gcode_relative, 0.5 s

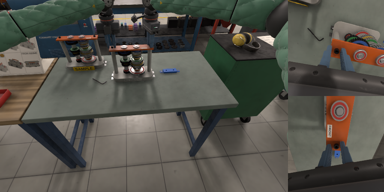R 885 -115 212, 0 0 -100, 95 30 0, 23. L 887 98 213, 0 0 -100, 1 -100 0, 23. Base. Head -6 45. Camera 147 -8 568, 69 -7 -72, -10 -100 0

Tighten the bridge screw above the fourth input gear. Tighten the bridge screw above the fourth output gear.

T1 G91 G1 X-0.1 Y-0.1 Z0.3 A0.2 B-0.3 C59.6 S22.7
T2 G91 G1 X0.3 Y-0.1 Z0.1 A0.3 B-0.1 C59.6 S23.3
